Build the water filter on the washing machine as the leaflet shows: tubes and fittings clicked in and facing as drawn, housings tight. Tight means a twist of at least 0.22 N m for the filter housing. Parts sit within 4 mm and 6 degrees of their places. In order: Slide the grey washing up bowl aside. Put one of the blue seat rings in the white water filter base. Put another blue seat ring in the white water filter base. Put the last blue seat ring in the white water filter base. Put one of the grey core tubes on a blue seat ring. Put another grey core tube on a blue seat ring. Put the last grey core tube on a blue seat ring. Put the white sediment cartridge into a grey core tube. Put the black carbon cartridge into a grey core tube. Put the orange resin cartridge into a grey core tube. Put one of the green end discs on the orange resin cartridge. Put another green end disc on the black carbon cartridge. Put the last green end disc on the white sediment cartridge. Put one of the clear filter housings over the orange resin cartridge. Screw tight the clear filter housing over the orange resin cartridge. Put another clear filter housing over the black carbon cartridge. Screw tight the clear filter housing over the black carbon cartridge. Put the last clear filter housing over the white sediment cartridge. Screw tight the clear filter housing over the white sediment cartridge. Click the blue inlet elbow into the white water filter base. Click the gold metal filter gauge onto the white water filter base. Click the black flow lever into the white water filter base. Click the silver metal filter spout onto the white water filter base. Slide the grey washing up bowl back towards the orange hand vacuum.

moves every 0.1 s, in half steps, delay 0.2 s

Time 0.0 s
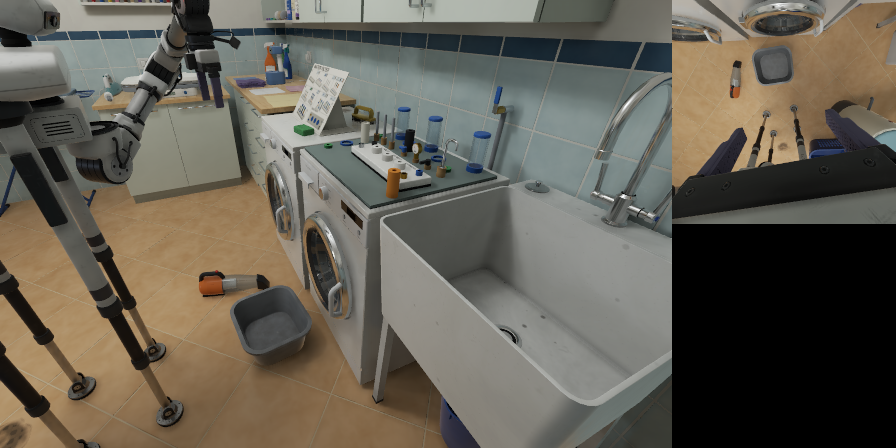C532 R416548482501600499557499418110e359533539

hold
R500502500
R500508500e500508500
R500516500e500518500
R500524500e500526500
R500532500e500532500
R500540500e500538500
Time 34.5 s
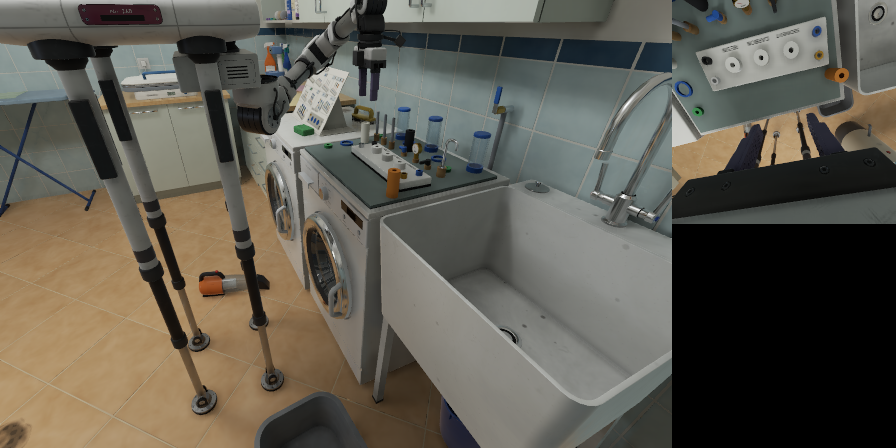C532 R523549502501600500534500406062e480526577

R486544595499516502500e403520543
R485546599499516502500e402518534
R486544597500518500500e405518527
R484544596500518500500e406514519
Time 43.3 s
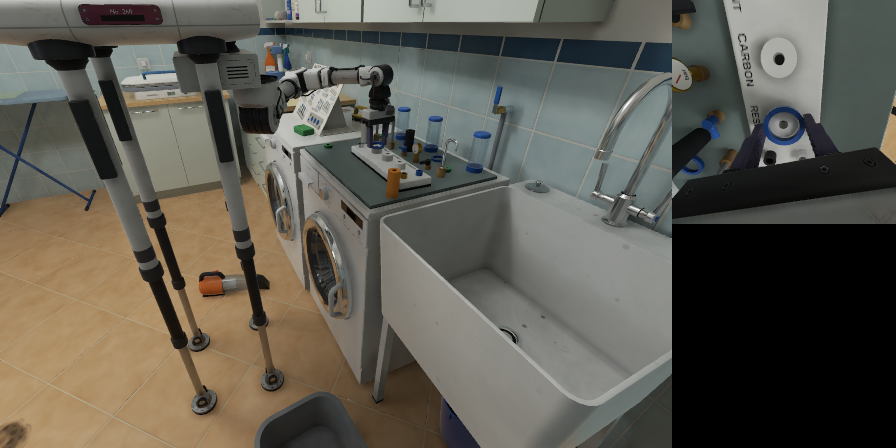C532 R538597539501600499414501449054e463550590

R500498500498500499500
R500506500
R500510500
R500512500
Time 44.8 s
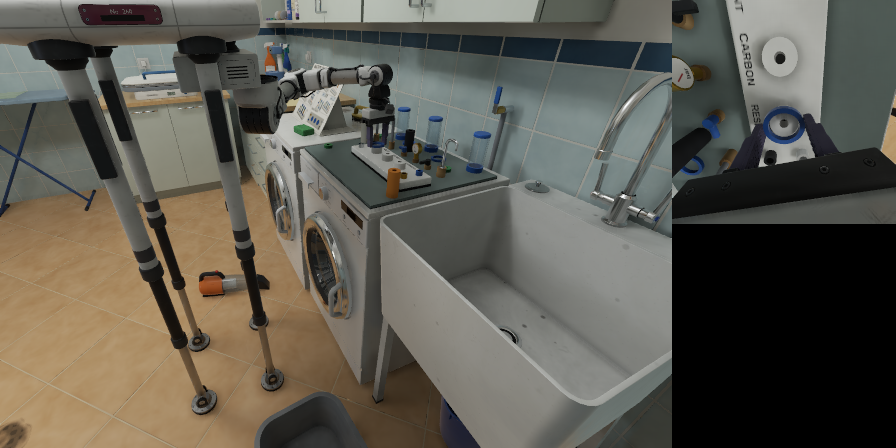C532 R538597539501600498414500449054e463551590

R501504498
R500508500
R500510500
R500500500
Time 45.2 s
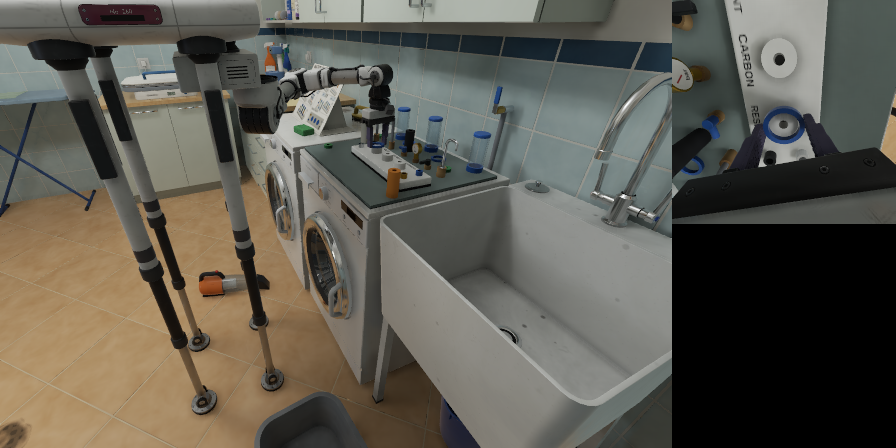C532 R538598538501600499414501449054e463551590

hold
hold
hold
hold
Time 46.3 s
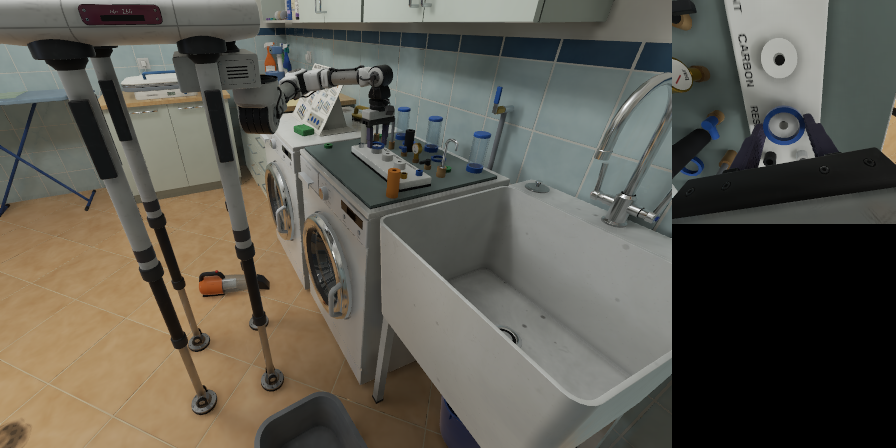C532 R538598538501600499414501449054e463551590

hold
hold
R500502500
R500504500
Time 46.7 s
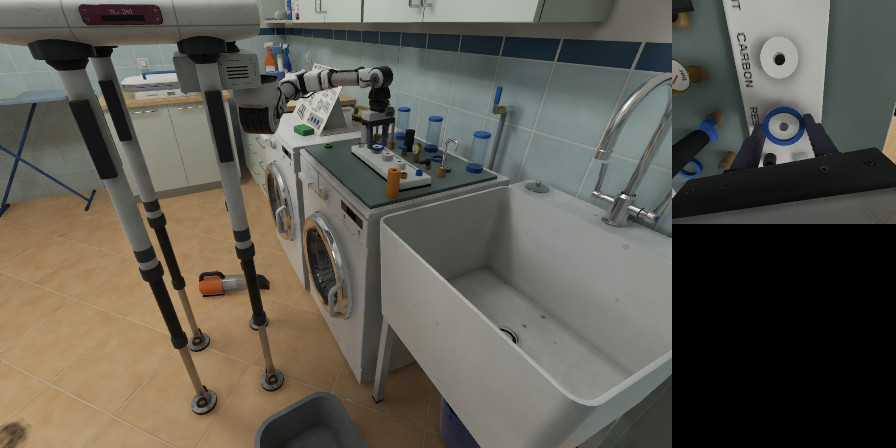C532 R538599538501600499414500449054e463552590

R500506500
R500506500
R500506500
R500506500
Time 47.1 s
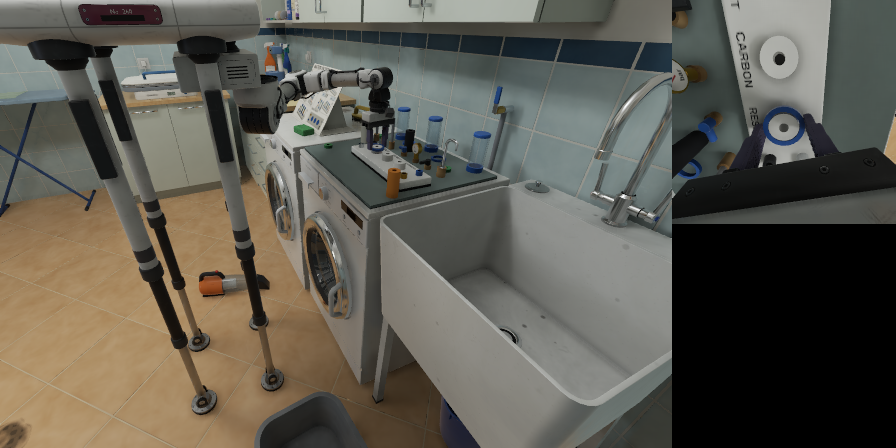C532 R538600538501600499414501449054e463552590

R500506500
R500506500
R500506500
R500504500
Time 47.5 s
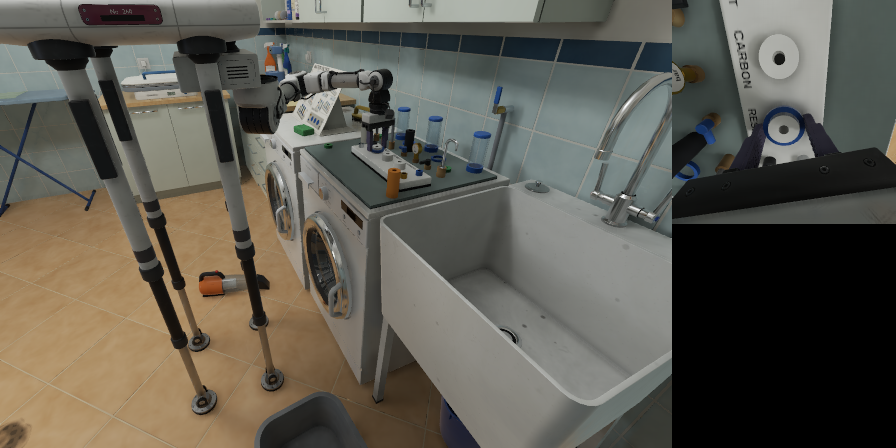C532 R538601538501600499414500449054e463553591

R500504500
R500506500
R500506500502500501500
R500506500
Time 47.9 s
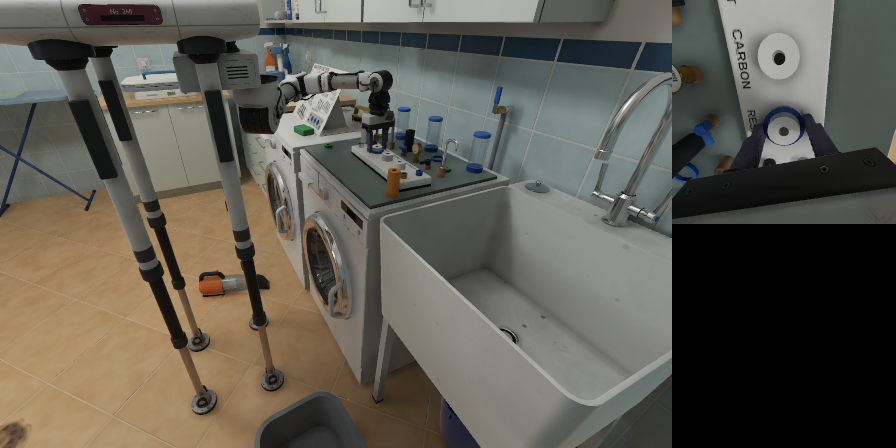C532 R538602538501600499414500449054e463554591

R500508500
R500508500
hold
R500506500
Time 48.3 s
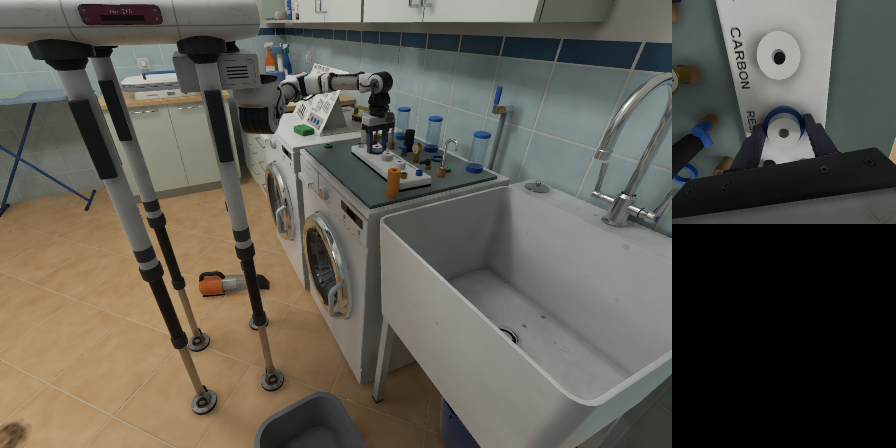C532 R538603539501600500414501449054e463554591

R500508500
hold
R500508500498500499500
hold
R500508500499500502500
R500500500500500500500
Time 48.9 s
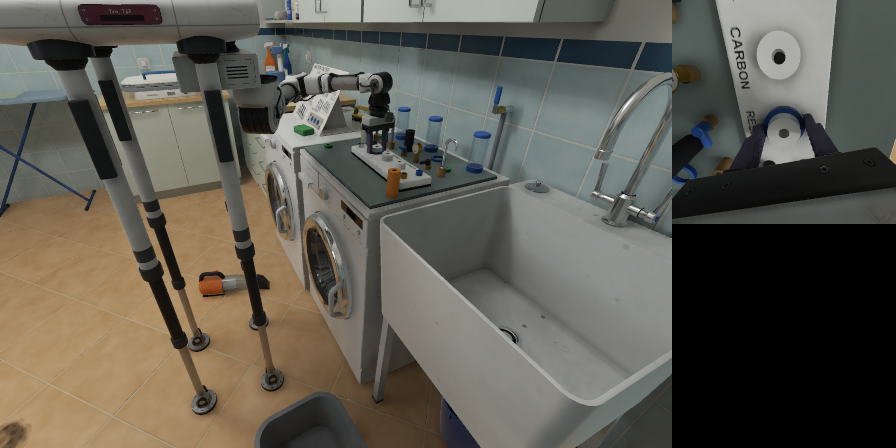C532 R538603539501600499414500449054e463554591

hold
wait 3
R502500501500500500516
hold
hold
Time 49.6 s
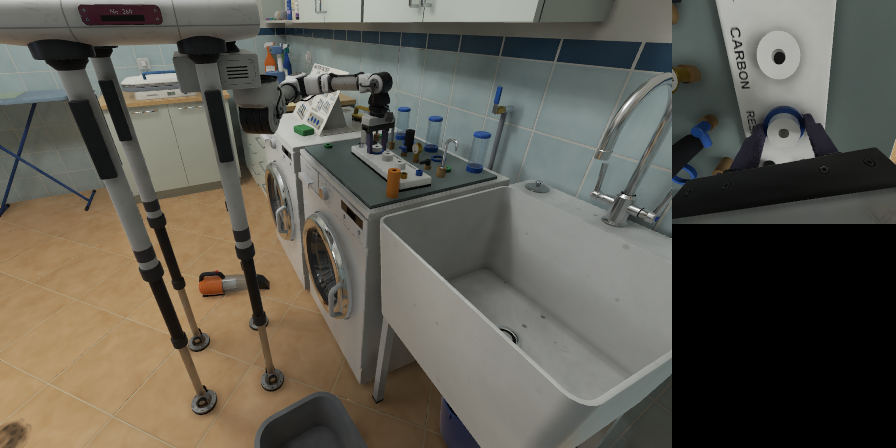C532 R538603539501600499414500449054e463555591

hold
hold
hold
hold
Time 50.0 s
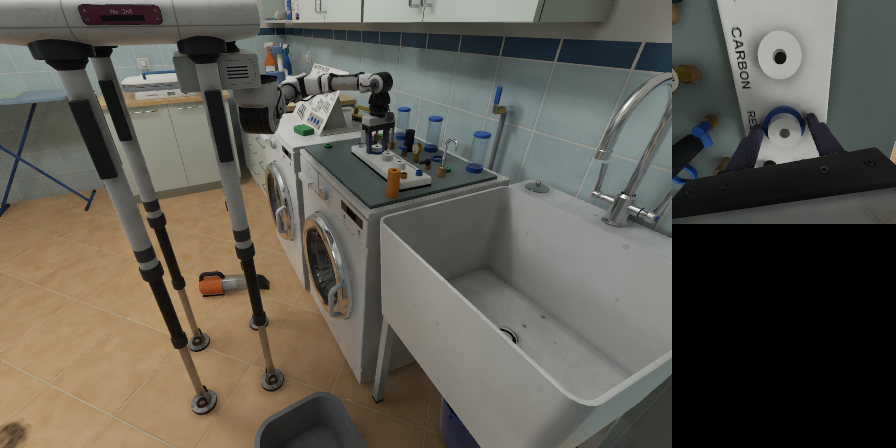C532 R538603539501600499414501449070e463555591

R498486499
R500470500
R504462506499504502500
R509466512501508503500
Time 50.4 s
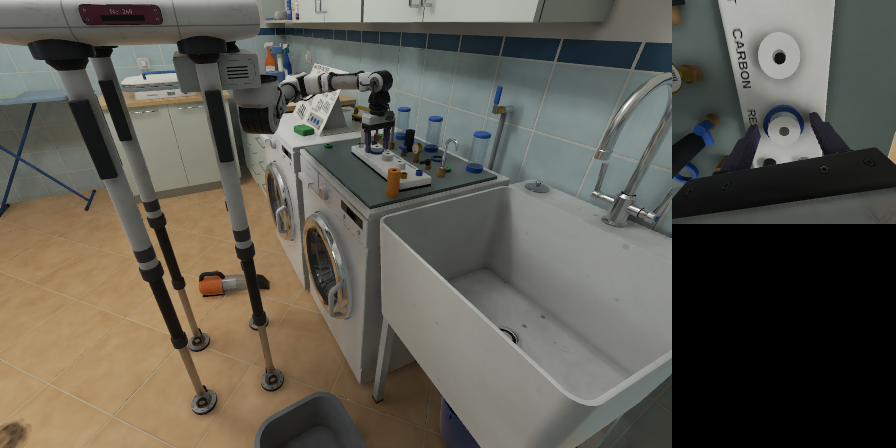C532 R538600539501600499414501449070e463553591

R516472525502514501500
R527478538502522501500
R534482553504528501500e510488495
R539482561504532501500e507470494
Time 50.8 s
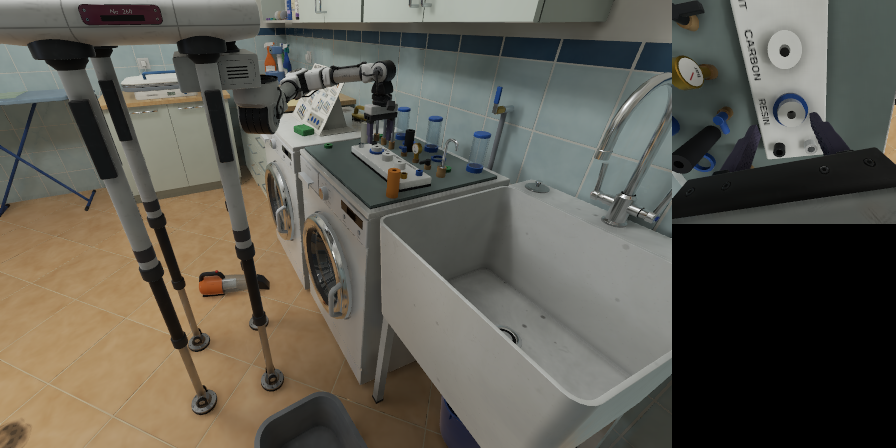C532 R541594544500600500409500459070e465551590

R537480567504536501500e503458492
R538480571504536501500e507474494
R539480574504536500500e510490495
R541482575503536499500e515496495
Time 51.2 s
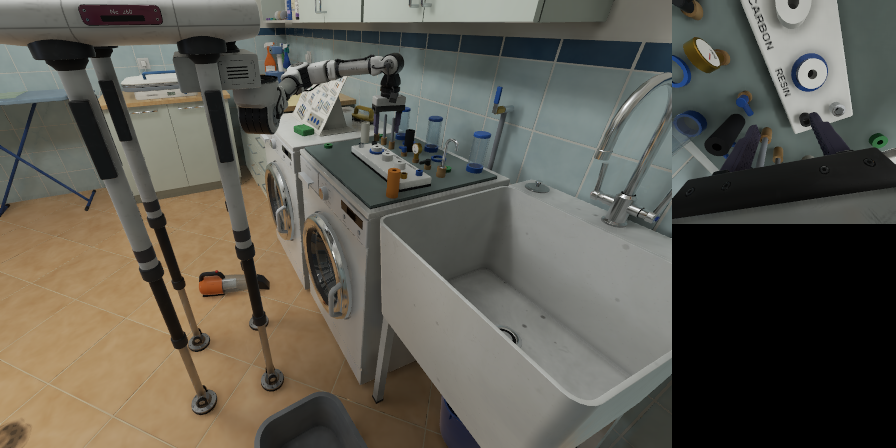C532 R550589558499600502401499484070e466545588

R545484568503534499500e524496492
R553488560503532499500e536500488
R561502550500530500500e547504483
R565520543498526499500e552512481
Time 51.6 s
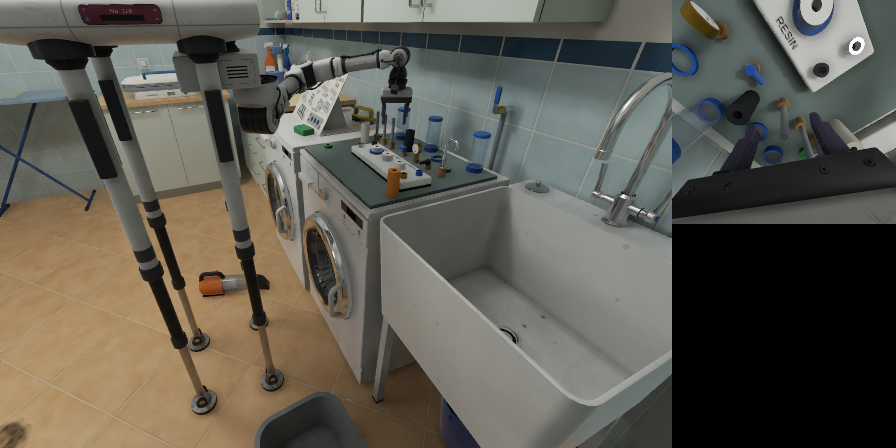C532 R560586573500600504400500509070e472544587

R563538538498524499500
R556552533497520501500
R544556525497514501500
R532552518498510499500
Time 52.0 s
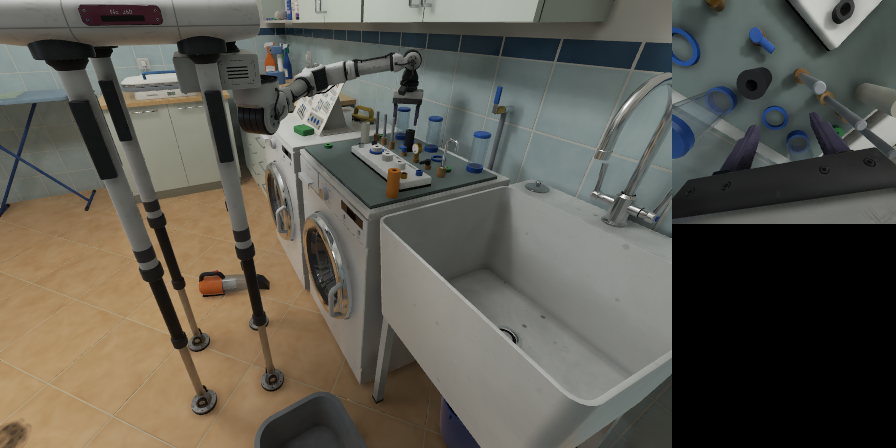C532 R573593582500600501404499527070e484549582

R519544513499508497500
R511532506
R504518501
R500506500500500500500
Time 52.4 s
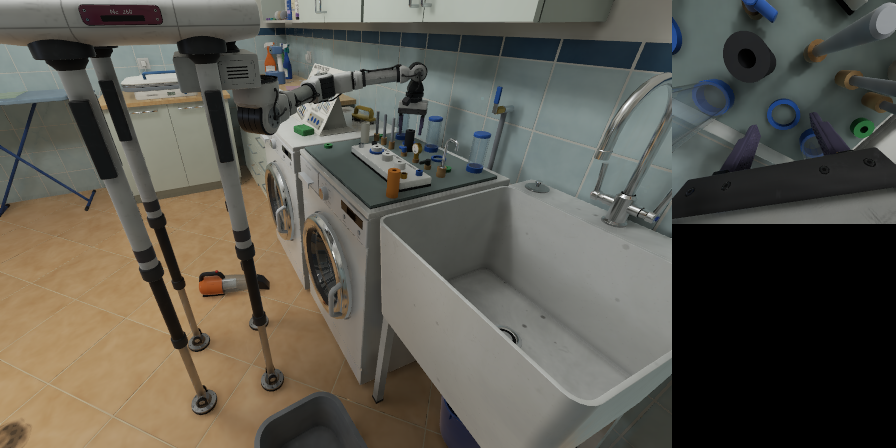C532 R578602585500600500406500533070e488554580

hold
hold
hold
R500514500e497500501
R497526501
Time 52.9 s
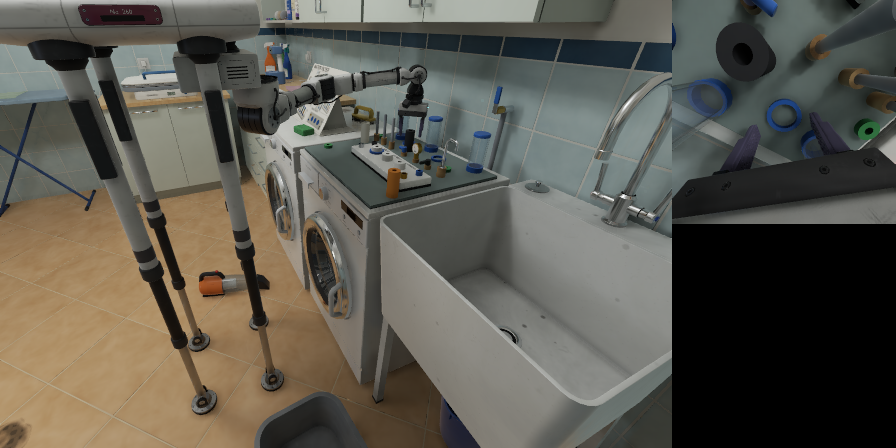C532 R578603585500600500406500533070e488555581

R497530501
R499530502
R500524500
R500516500
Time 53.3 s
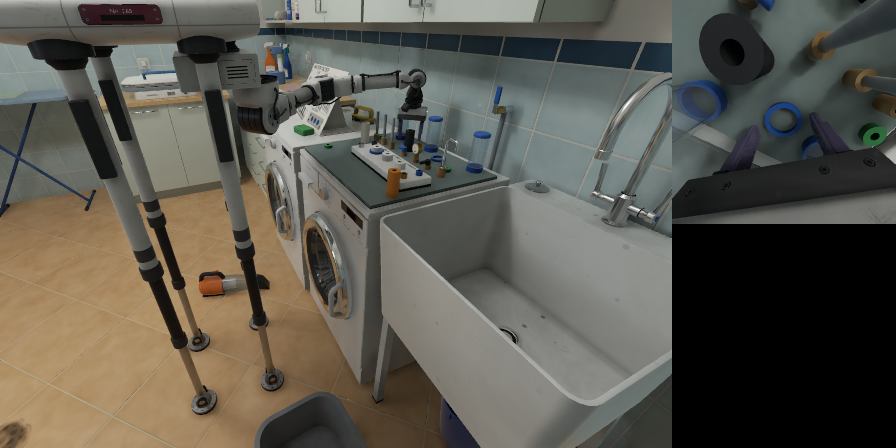C532 R577608585500600500406500533070e487557581

R500508500
hold
hold
R500500500500500500460
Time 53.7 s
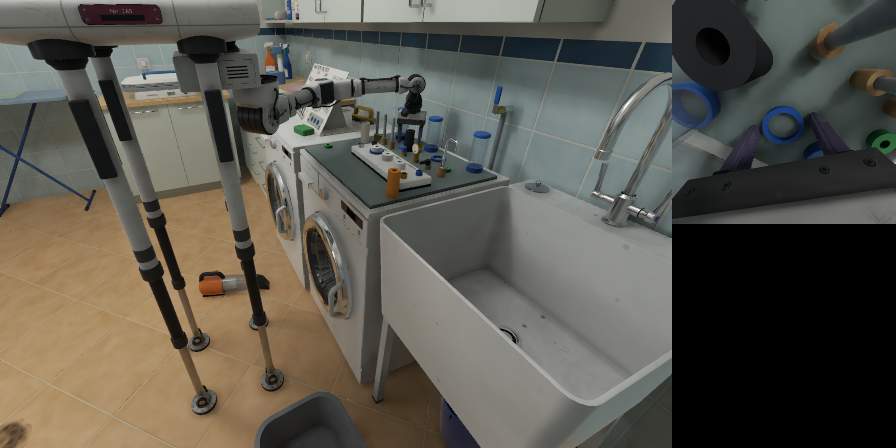C532 R577611585500600500406500533070e487558581

R500500500500500500460
R500500500500500500460
R500500500500500500460
R500500500500500500460
R500500500500500500490
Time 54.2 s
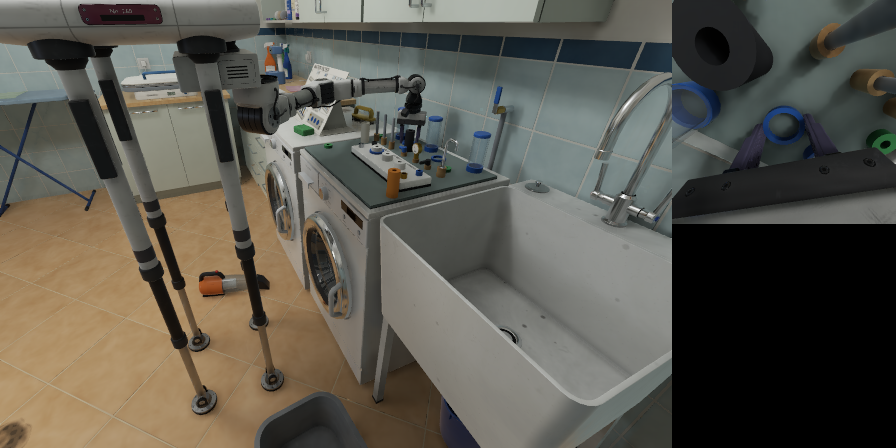C532 R577611585500600500406500533053e487558581

R500498500500500500490
R500486500500500500490
R501472498
R498452495
R495436490e499460497
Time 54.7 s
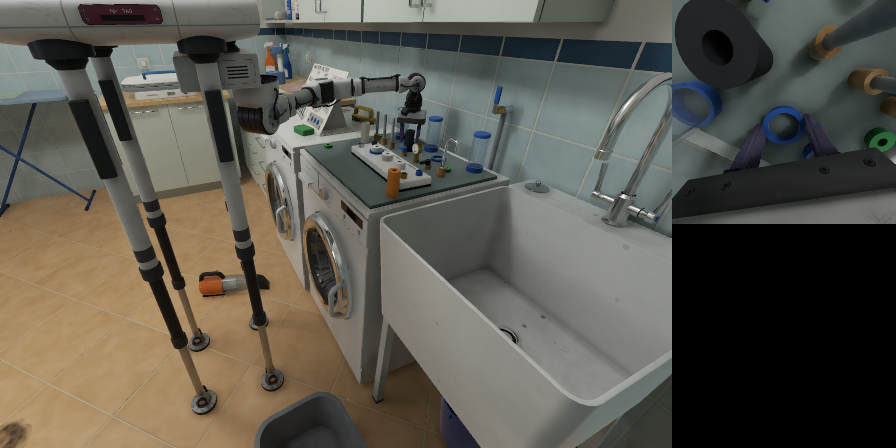C532 R577608585500600500406500533053e487557581

R489422477
R484416462
R479424447500502500500
R475438433499504502500
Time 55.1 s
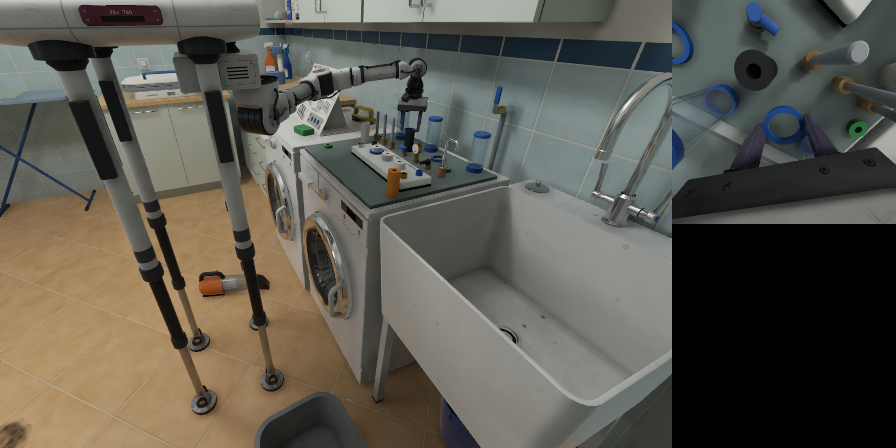C532 R575592580501600500406500533053e485549581

R472458426e484474503
R468480418e485484505
R464502412e485496507
R461520409
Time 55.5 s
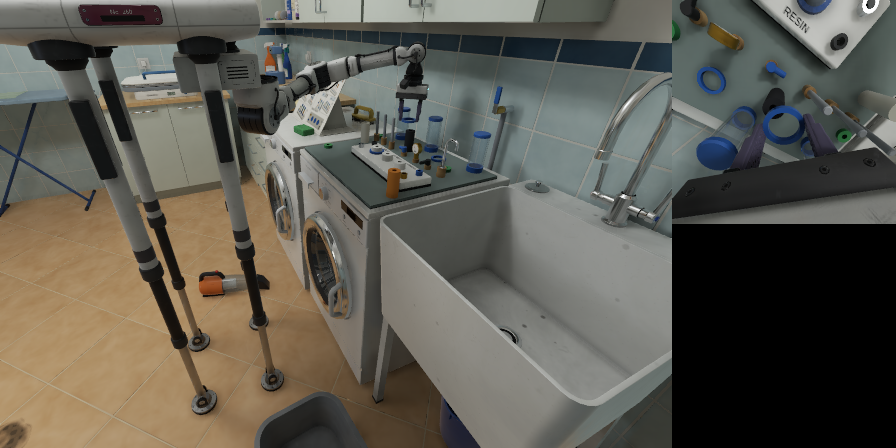C532 R569582564500600500406500535053e482543582

R457528409
R455530413
R452530416e492508505
R449530417500498500500e494506504
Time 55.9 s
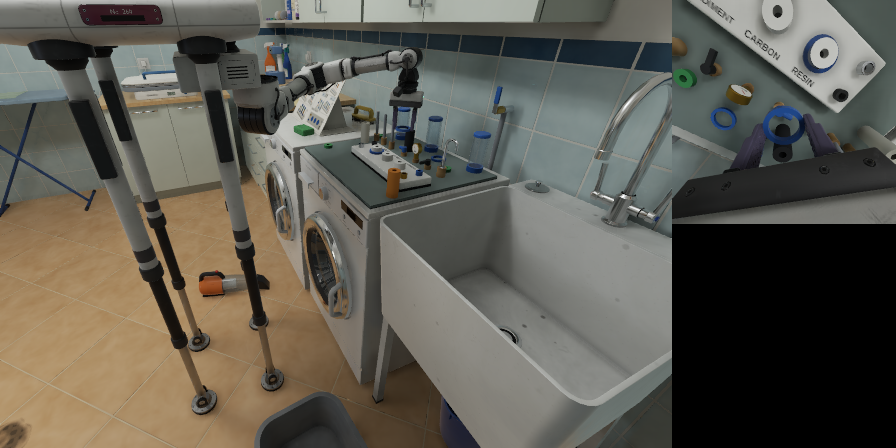C532 R560587545500600500406500535053e480546584

R454524423e499506502
R459520432497498501500e505502498
R466514443497498501500
R470510453
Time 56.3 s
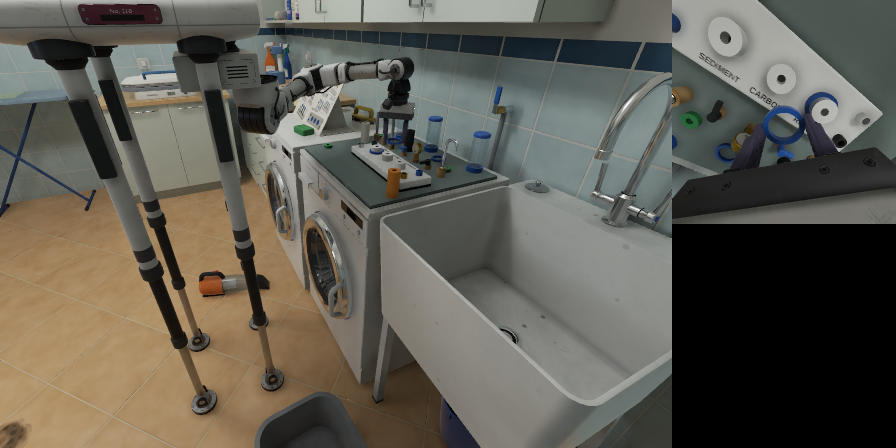C532 R550593528500600500406500533053e479546584

R479510465
R487508476
R494506487500498500500
R497502497
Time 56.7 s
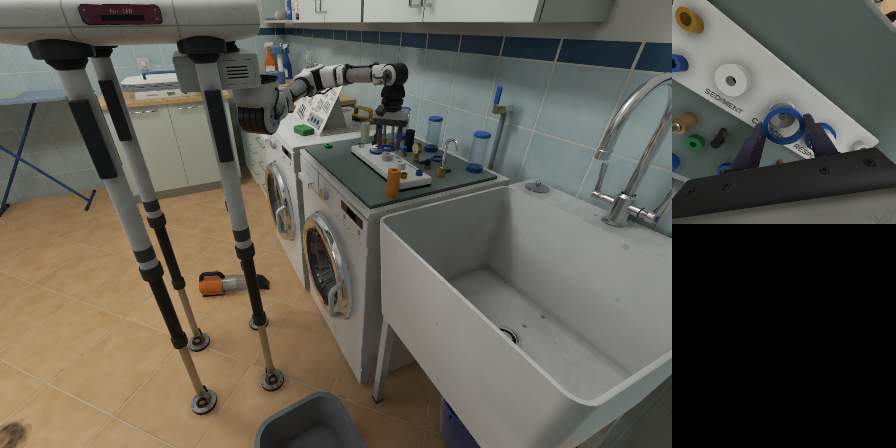C532 R545595520500600500406500533053e481547583

hold
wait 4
R503500499
hold
hold
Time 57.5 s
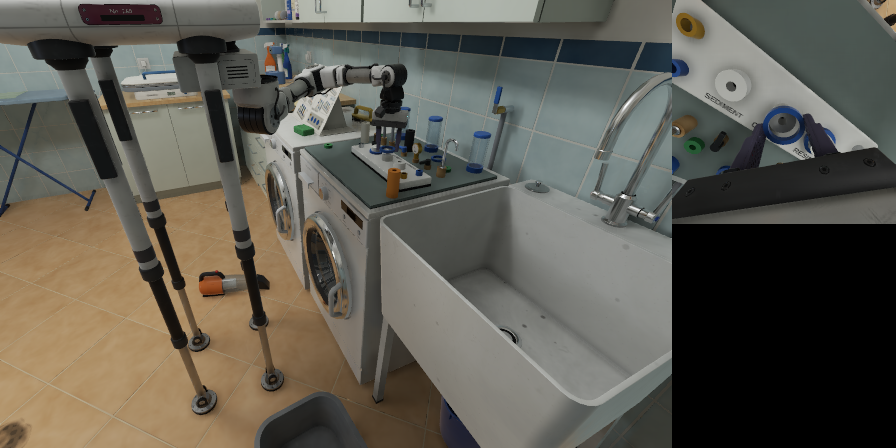C532 R545595520500600500405500532053e481547583

hold
R502502501
R503506499
R503508499
R501508498
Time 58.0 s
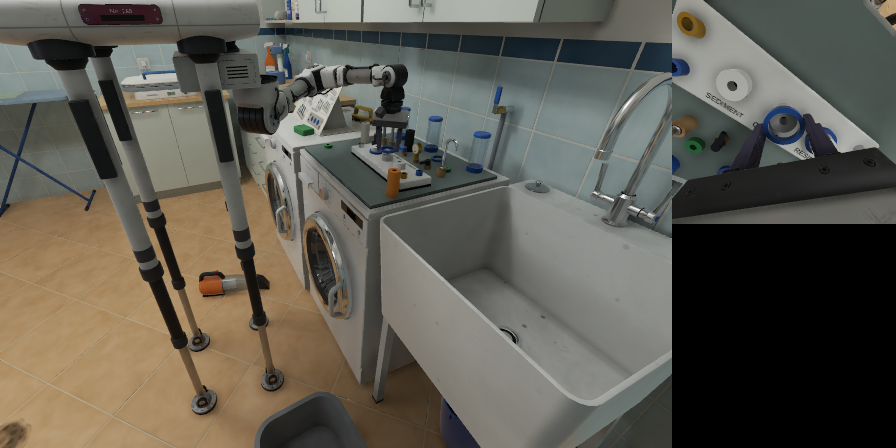C532 R545596519500600500405500532053e481547583

R500510500
R500512500
R500510500
R500500500
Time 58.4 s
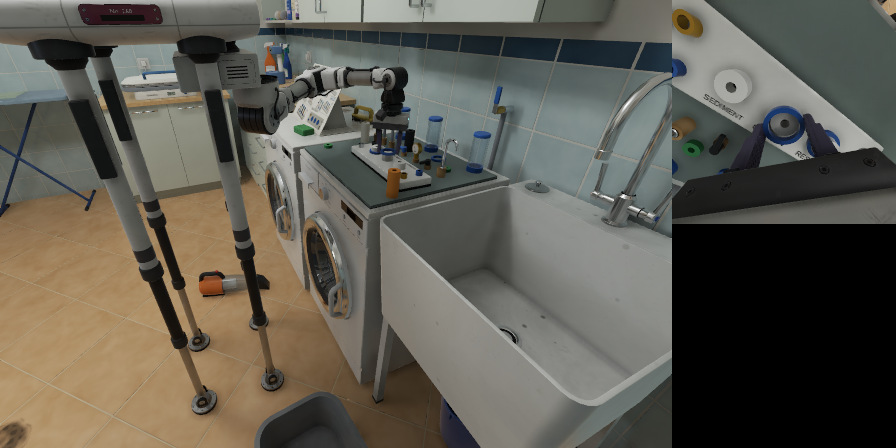C532 R545598519500600500405500532053e482549583

hold
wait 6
R499498502
R499496502498500499500
R498494499
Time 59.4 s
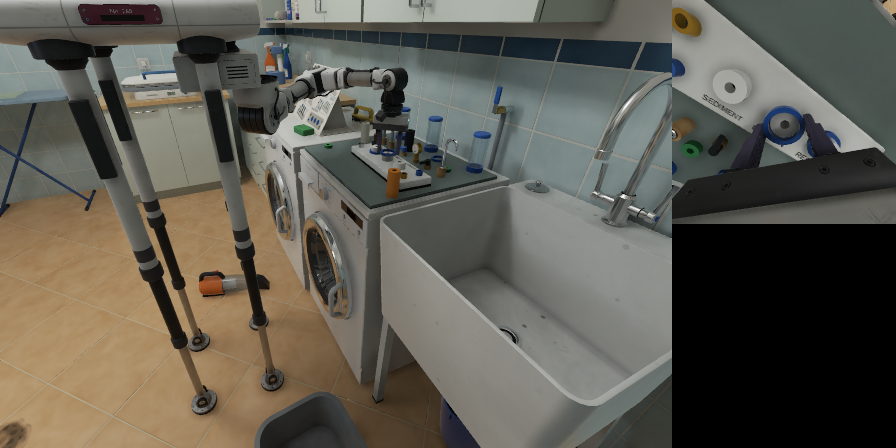C532 R545598519500600500405500532053e481549583

R498500499
R500506500
R500510500
R500512500
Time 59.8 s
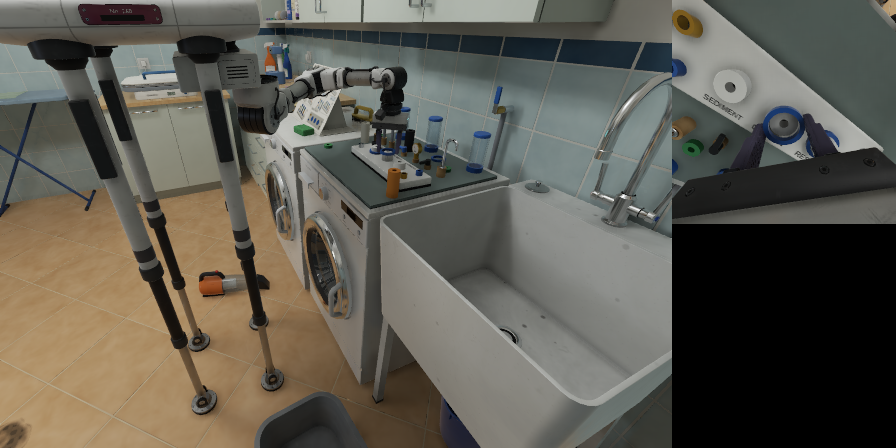C532 R545598519500600499405501532053e481549584

R500512500
R500510500
R500510500
R500510500
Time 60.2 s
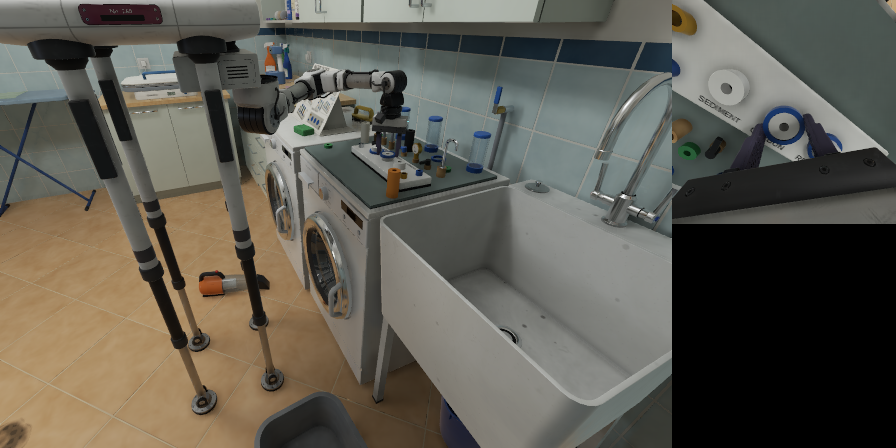C532 R545600519500600499405501532053e481551584

R500512500
R500512500
R500510500
R500506500
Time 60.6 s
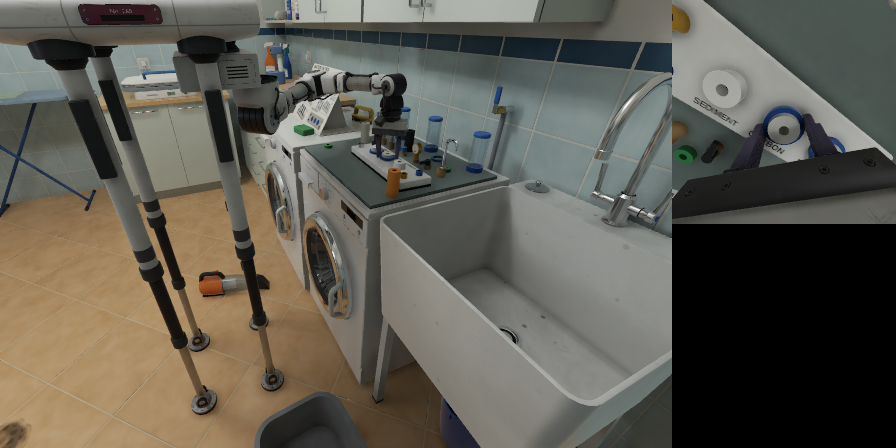C532 R545603519500600499405501532053e481552584

R500504500
hold
R500500500
hold
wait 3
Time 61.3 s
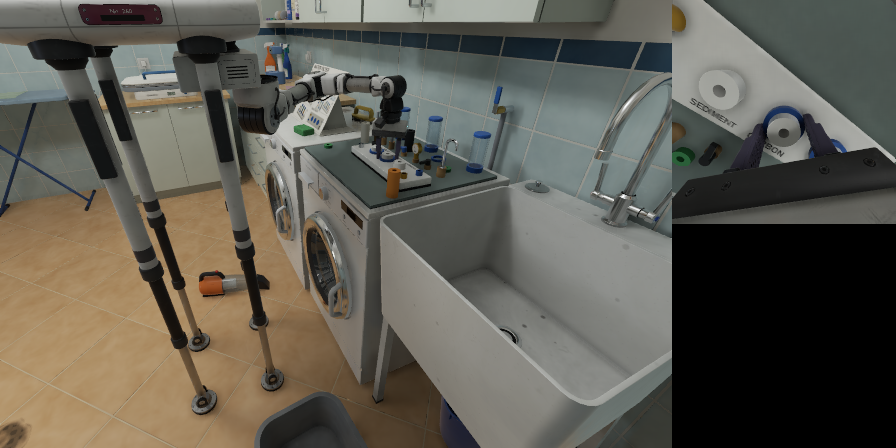C532 R545603520500600499405501532053e481552584

hold
R500500500500500500517
hold
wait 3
R500490500
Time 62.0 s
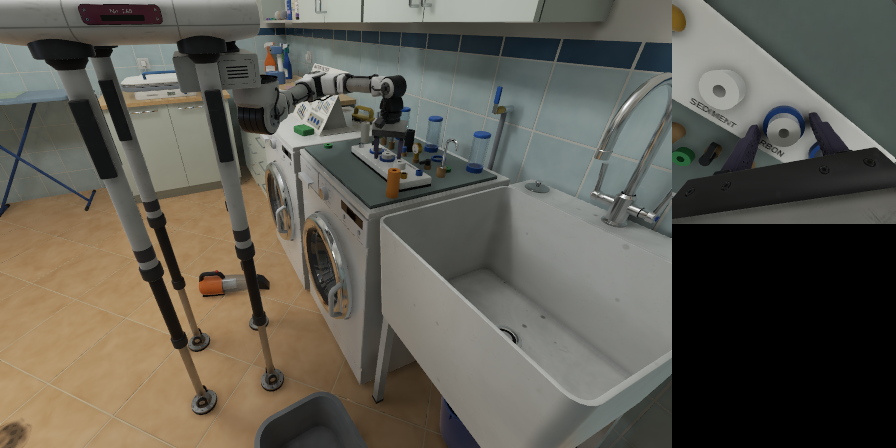C532 R545603520500600499405501532070e481552584

R500474500
R504466501499500502500
R509468503
R526472510497500501500
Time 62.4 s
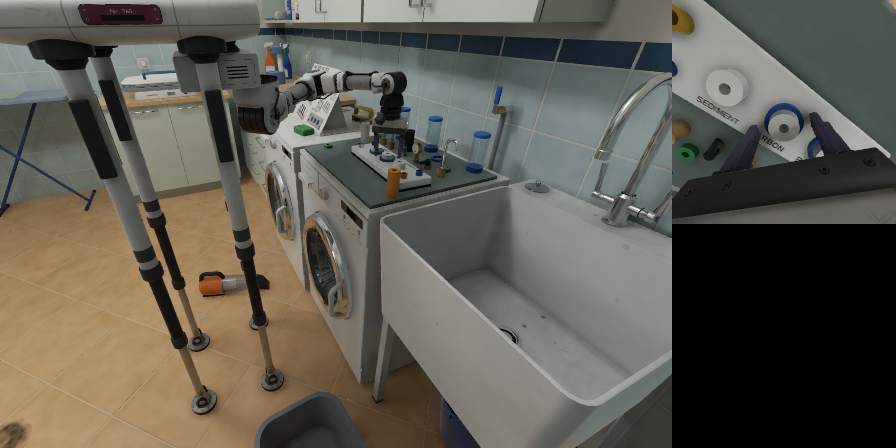C532 R545599520500600499405500532070e481551584

R544476518497500501500
R562480527495498502500e524492486
R579482533493498502500e533494480
R590484539496500500500e541496475
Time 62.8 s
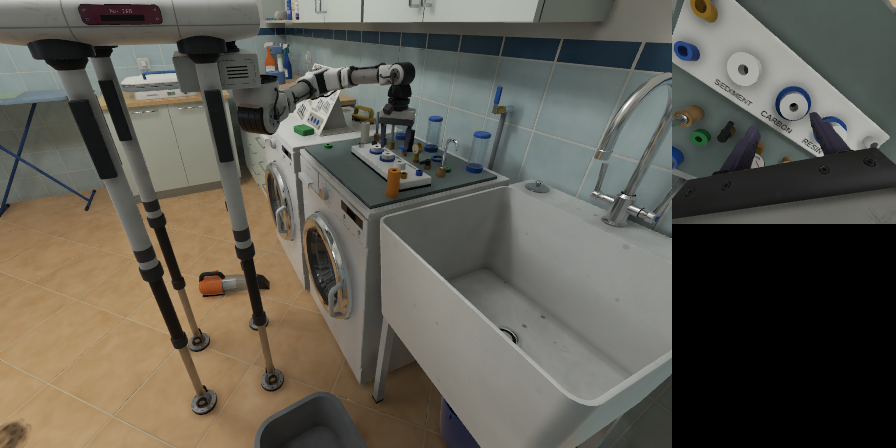C532 R554593523498600496405500532070e485549581

R593488543e548494469
R593494543505504498500e552490462
R596502541510506497500e554494456
R592516534510504495500e553500455
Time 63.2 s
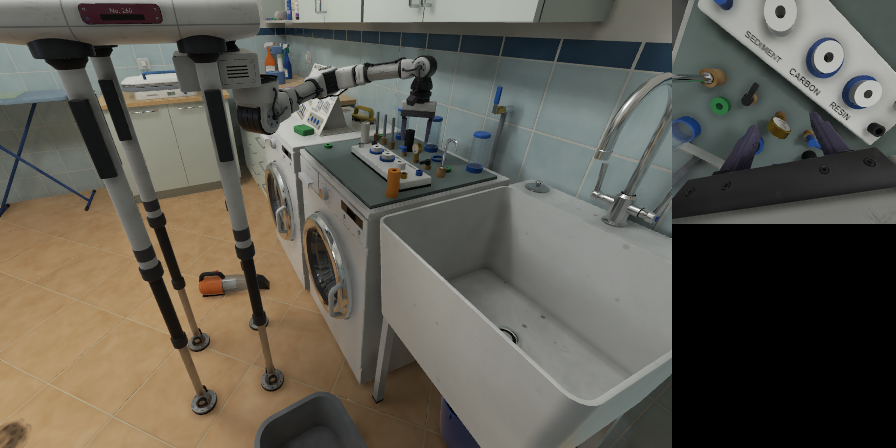C532 R574591532498600495406499533070e495548574

R580530525e547506458
R564540517503500497500e538516465
R548542509503498497500
R531540503
